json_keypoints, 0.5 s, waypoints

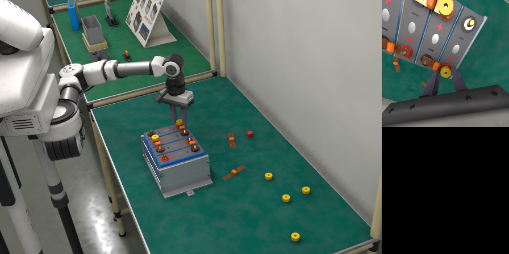R 576 310 156, 0 0 -100, -84 55 0, 30. Base. Camera 643 -1204 1160, -2 82 -57, 100 -4 -8
{"arm": {"points": [576.7, 310.0, 275.7, 597.3, 296.0, 155.7, 555.3, 323.6, 155.8]}, "base": [0.0, 0.0, 0.000]}

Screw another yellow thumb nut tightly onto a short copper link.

{"arm": {"points": [576.0, 310.4, 276.1, 597.4, 322.6, 156.0, 553.7, 297.8, 156.2]}}
